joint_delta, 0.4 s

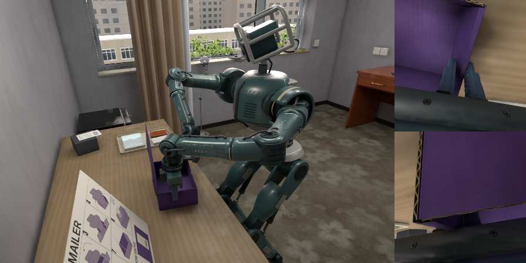R joints 105 4 -125 99 63 -68 118, 507 -18 828, 59 -15 -80, 21 98 -2, 12. L joints 90 38 -96 83 93 -82 33, 532 195 858, 1 -5 -100, 20 98 -5, 14. Torso joints 317. Base. Camera 719 863 1437, -35 -83 -43, -91 41 -4

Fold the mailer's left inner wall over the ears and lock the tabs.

R486488481492473497523500 L488539496570425578545503 T499 B500500500
